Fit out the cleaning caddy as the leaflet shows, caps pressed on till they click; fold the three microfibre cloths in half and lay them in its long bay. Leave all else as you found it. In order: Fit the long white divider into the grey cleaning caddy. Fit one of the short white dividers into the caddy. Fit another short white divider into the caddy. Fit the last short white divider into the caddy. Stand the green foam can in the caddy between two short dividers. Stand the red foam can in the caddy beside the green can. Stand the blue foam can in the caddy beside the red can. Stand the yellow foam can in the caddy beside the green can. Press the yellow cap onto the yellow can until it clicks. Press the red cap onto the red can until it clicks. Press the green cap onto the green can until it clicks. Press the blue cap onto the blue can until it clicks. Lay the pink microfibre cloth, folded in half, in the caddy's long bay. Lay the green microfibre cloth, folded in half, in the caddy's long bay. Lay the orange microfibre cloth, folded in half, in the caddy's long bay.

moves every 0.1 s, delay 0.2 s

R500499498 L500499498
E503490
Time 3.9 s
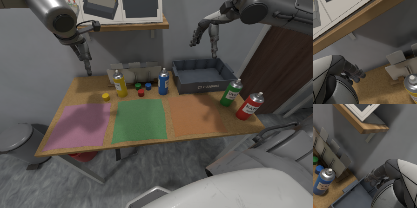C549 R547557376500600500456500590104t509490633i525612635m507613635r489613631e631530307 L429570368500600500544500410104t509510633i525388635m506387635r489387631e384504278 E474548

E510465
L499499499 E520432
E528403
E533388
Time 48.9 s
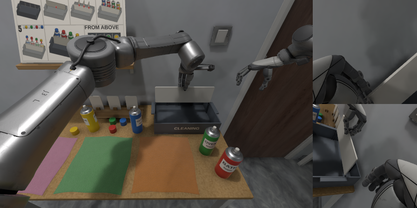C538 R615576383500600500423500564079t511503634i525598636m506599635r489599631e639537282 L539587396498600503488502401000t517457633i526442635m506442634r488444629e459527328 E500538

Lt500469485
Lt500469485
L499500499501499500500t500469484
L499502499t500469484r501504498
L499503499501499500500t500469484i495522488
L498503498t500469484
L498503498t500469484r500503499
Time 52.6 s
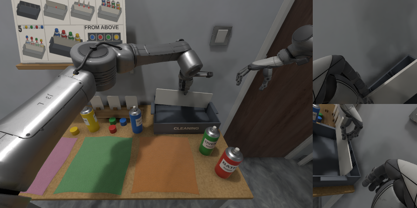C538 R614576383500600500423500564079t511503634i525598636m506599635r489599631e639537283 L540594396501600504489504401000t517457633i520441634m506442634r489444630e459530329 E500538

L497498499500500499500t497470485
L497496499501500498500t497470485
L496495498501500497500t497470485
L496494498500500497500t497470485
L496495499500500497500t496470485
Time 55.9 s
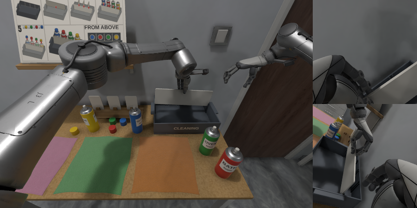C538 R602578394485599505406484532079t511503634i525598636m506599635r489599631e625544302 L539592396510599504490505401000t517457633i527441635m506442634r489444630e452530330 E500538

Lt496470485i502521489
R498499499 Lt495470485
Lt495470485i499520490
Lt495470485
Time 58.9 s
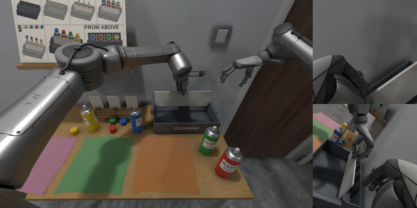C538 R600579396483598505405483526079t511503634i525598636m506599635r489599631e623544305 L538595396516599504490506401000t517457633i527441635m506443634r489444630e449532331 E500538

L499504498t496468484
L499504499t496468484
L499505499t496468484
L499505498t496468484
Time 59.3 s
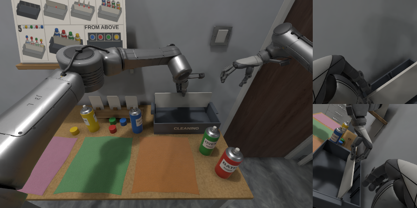C538 R600579396483598505405483526079t511503634i525598636m506599635r489599631e623544304 L538597396516599504490506401000t517457633i527442635m506443634r489444630e449533331 E500538

L499504498t496468484
L499503498t496468485
L499503498t496468485i494521490
L499504499t496468484
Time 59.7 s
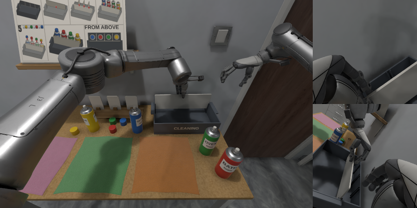C538 R600579396483598505405483526079t511503634i525598636m506599635r489599631e623544304 L538600396516599504490506401000t517457633i527441635m506443634r489444630e449535331 E500538

L499504499t496468484
L498504499t496468484
L498504498t496468484i494521489
L499504498t496468484
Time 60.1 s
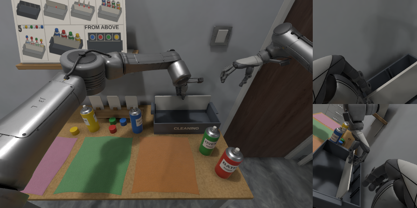C538 R600579396483598505405483526079t511503634i525598636m506599635r489599631e623544304 L538602396516599504490506401000t517457633i526442635m506443634r489444630e449536331 E500538

L499504498t496468484
L499504499t496467484
L499504499t496467484
L499504498t496467484i493521489
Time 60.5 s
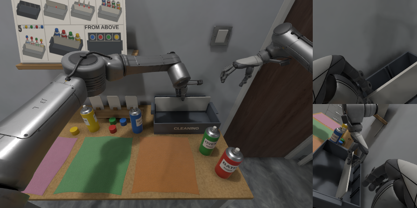C538 R600579396483598505405483526079t511503634i525598636m506599635r489599631e623544304 L538605396516599504490506401000t517458633i528442635m506443634r489444630e449537331 E500538

L499504498t497467484r500502499
L499504498t497467484i493522489
L498504499t497468484
L499503499t496468484
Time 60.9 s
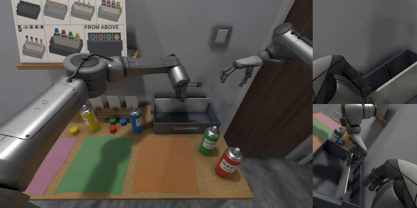C538 R600579396483598505405483526079t511503634i525598636m506599635r489599631e623544304 L538607396516599504490506401000t517457633i525441635m506443634r489444630e450538332 E500538

L499501498t497468484
L499501498500501500500t497468484
Lt497468484i494523488
L499499499500500500500t497468484
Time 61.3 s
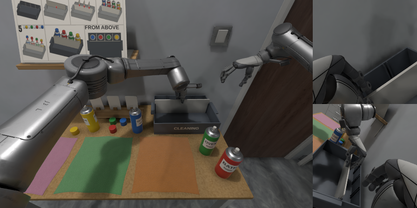C538 R600579396483598505405483526079t511503634i525598636m506599635r489599631e623544305 L538608397516599504490506401000t517457633i527442635m506443634r489444630e450539332 E500538

Lt497468484
Lt497468484
Lt497468484
Lt497468484
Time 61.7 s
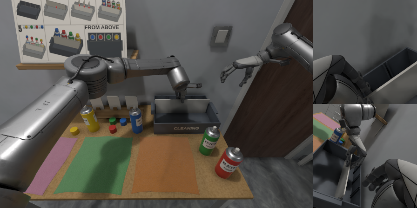C538 R600579396483598505405483526079t511503634i525598636m506599635r489599631e623544305 L538608396516599504490506401000t517457633i524441635m506443634r489444630e450539332 E500538

Lt497468484
Lt497468484
L499501498t497468484
L499502498t496468484
L499503499t496468484
Lt496468484
Lt496468484
L500504499t496468484
Lt496468484
Lt496468484r500501500
Lt496468484
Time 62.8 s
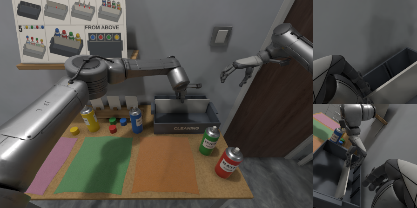C538 R600579396483598505405483526079t511503634i525598636m506599635r489599631e623544305 L538608397516599505490506401000t517457633i524442635m506443634r489444630e450539332 E500538

Lt496468484
Lt496468484r500502499
Lt496468484
L499499499t496468484
Lt496468484
Lt496468484
Lt496468484
Lt496468484
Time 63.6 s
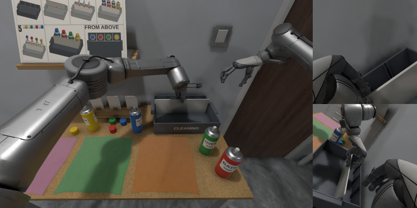C538 R600579396483598505405483526079t511503634i525598636m506599635r489599631e623544305 L538608397516599504490506401000t517457633i524442635m506443634r489444630e450539332 E500538

L499498499t496468484m500507496
Lt496468484
Lt496468484
Lt496468484
Lt496468484
L499499498t497481492i498513494m500504498r500501500
Lt500498500i500501500m500501500r500501500
Lt500501500i500499500m500499500r500499500
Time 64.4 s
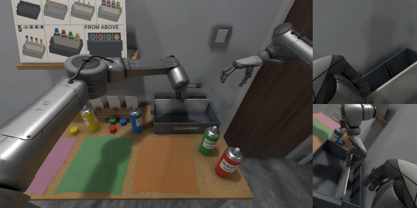C538 R600579396483598505405483526079t511503634i525598636m506599635r489599631e623544305 L538608397516599504490506401000t517458633i524441635m506442634r489443630e450539332 E500538

hold
Lt500500499i500499499m500499499r500498500
Lm500499500r500498500
Lt499504500i500496500m500495500r500495500
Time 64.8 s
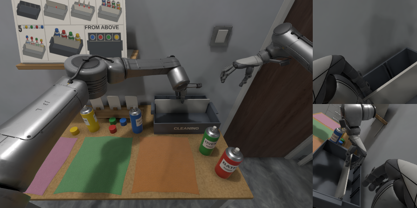C538 R600579396483598505405483526079t511503634i525598636m506599635r489599631e623544305 L538608397516599504490506401004t517460634i524439635m506441634r489442630e450539332 E500538

Lt499509500i500491500m500491500r500490500
Lt498512501i500488501m500488501r500487501
Lt499508500i500492500
hold
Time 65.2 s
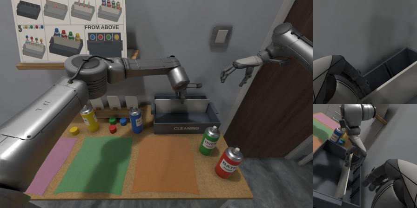C538 R600579396483598505405483526079t511503634i525598636m506599635r489599631e623544305 L538608397516599504490506401019t516467634i524431635m506432634r489433630e450539332 E500538

Lt500501500r499498500
hold
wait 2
L500498498500500503500t500501500i500499500m500499500r500499500
L501495497501500506500t500502500i500498500m500497500r500497500
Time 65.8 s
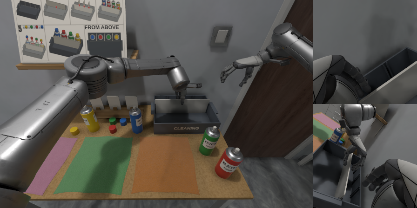C538 R600579396483598505405483526079t511503634i525598636m506599635r489599631e623544305 L538608397516599504490506401028t515471634i524428635m506428635r488427631e450539332 E500538

L503489496502500508500t500503500i500497500
L503483494501499510500
L498478488500499510500t499504500i500496500m500496500r500497500
L491477480500499508500t500502500i500498500m500498500
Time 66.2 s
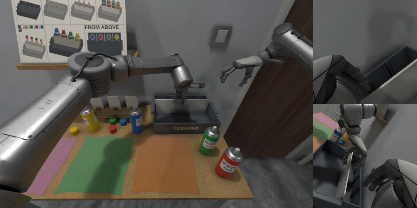C538 R600579396483598505405483526079t511503634i525598636m506599635r489599631e623544304 L538605396506600506489506401032t515473634i524425635m506425635r488424631e456535330 E500538

L485478475500498504500t499505500i500495500m500495500r500495500
L482479470498497502500t500502500i500498500m500498500r500498500
L481479469497497501500t499505500i500496500m500495500r500496500
L481479468497497501500t500501500i500499500m500499500r500499500
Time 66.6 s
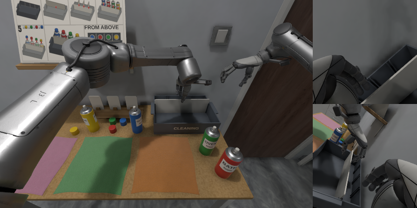C538 R600579396483598505405483526079t511503634i525598636m506599635r489599631e623544305 L534596387497600506491506401040t514477634i524421635m506421635r488420631e451524329 E500538

L481479468497497501500t499504500i500496500m500496500r500495500
L481479468497497501500t500501500i500498500m500499500r500498500
L481479469497497501500t499505500i500495500m500495500r500495500
L478480470498497501500t500501500i500499500m500499500r500499500
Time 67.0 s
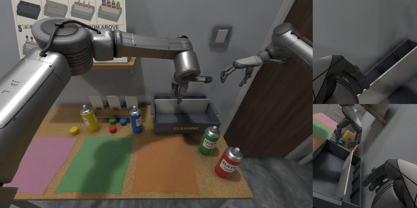C538 R600579396483598505405483526079t511503634i525598636m506599635r489599631e623544305 L526587374496600503496503400047t513481634i524418635m506418635r488417631e443515327 E500538

L473484474498497501500t499504500i500496500m500496500r500496500
Rt500501500r500499500 L468489478t500501500i500499500m500499500r500499500
R497498497501501499500t500504500i500498500m500499500 L464493481498499501500t499505500i500496500m500496500r500496500
R496498496503502497500t500501500i500499500 L461495483499498501500t500501500i500499500m500499500r500499500
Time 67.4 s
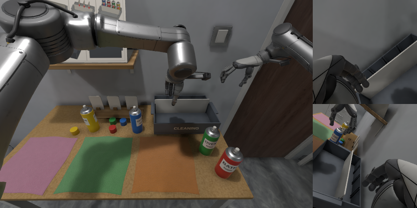C538 R600579396483598505405483526079t511503634i525598636m506599635r489599631e622544305 L516580362495600501500501400053t513484634i524414635m506414635r488413631e432508324 E500538

R495498494504503496500t500502500r500499500 L461495484t499504500i500496500m500496500r501496500
R494497493505504496500t500507500i500496500m500497500r500497500 L461495484499499501500t500501500i500499500m500499500r501499500
R492497492507505495500t500501500i500498500 L461495484499498501500t500503500i500497500m500497500r500497500
R491497491507505494500t500506500i500497500r500497500 L460495483t500501500i500499500m500499500r500499500
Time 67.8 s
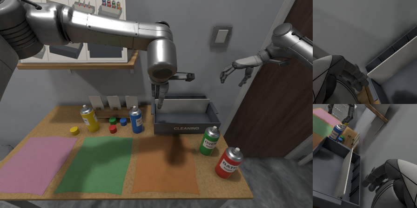C538 R599578395488599509405486528076t511505634i525597636m506598635r489598631e628544299 L500578355494600500502500400060t512487634i525411635m506411635r489410631e417505319 E500538

R491497491507505494500t500499500r500499500 L460495483499498501500t500502500i500498500m500498500r500498500
R490497491507505494500t500502500m500499500r500497500 L460496484
R491498492507505494500t500509500i500495500m500496500 L461496484499499501500t500502500i500498500m500498500r500498500
R491498492507504494500t500501500i500498500m500497500 L461496484500498501500r500499500
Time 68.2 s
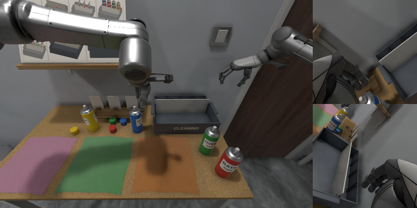C538 R596578392499598520407492535069t512510634i525594636m506595635r489595631e635543290 L483576349493600500504500400063t512489634i525409635m506409635r489409631e401503312 E500538

R491498491507504494500t500501500m500499500r500498500 L461495484r500499500
R491498491507505494500t500505499i500496500m500497500r500497500 L461495484499499501500t500501500i500499500m500499500r500499500e468499474
R491497492507505494500t500499500i500498500 L461495484499499501500t500501500m500499500e468499471
R491498492507505494500t500504500i500497500m500498500r500496500 L461496484499498501500t500502500i500499500m500499500r500499500
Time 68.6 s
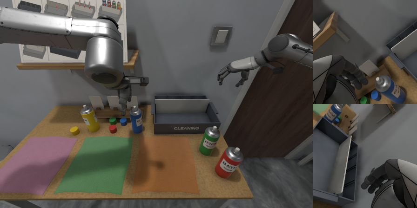C538 R592577389511595531409497542062t512514634i525591636m506592635r489592631e639540284 L464574342492600500506500400066t512490634i525408635m506408635r489407631e385503302 E500538

R489500493508505494500t500498500m500499500r500499500 L461496487m500499500
R489501495508505495500t500501500i500497500m500496500r500496500 L460497491500499501500t500501500
R487503496508505495500t500503500m500498500 L460498495500498502500
R487505496508504495500t501512499i499494500m500497500r500495500 L459499498
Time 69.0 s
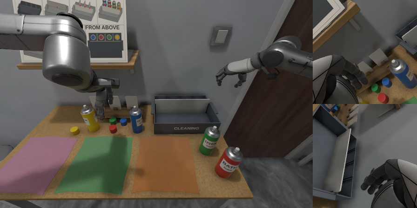C538 R589577387522589539413500549057t513515634i525588636m506589635r489589631e642540280 L447572337491600499508500400069t512492634i525407635m506407635r489406631e371505287 E500538

R487506497508504495500t500502500i500498500m500498500r500498500 L459500499499499502500
R486505497508505495500t500501500i500496500m500495500r500496500 L459500499
R486505497508505495500t500498500m500495500 L459499499500498501500
R486506497508504494500t500502500i500495500m500495500r500495500 L459499499500498502500
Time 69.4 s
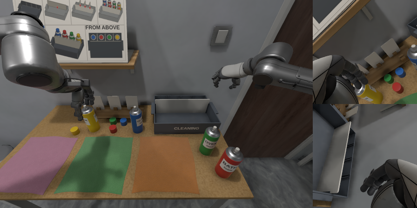C538 R584579387531583547416501554047t514521634i525584636m506586635r489585632e642543280 L431572336489599498510499400069t512492634i525407635m506407635r489406631e360510272 E500538

R487506497508504494500t499500500i500499500m500499500e494511510 L459499499500499502500
R487506498508505495500t500508499i500495499m500498500r500496500e494513511 L460499499500498501500e489507468
R488504498507504495500t500501500i500498500r500499500 L465499498500498501500
R490503498506503496500t500503500i500497500m500495500r500498500 L471499498
